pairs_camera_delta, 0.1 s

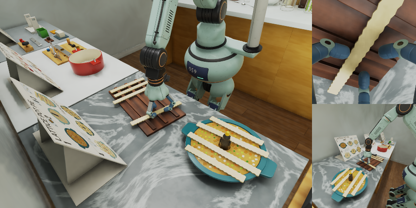R 10 31 841, 7 76 64, 50 53 -68, 45, tips 0 -30 132, 26 15 133, -26 15 132. Base. Camera 597, -7 -77 -64

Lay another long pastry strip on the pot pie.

position x=-2 y=+3 z=+3 grip=+1 thumb thumb_x=+0 thumb_y=+0 thumb_z=+0 index index_x=-1 index_y=+0 index_z=+1 middle middle_x=+0 middle_y=-1 middle_z=+1 | base forward=+0 left=+0 turn_left=+0.0
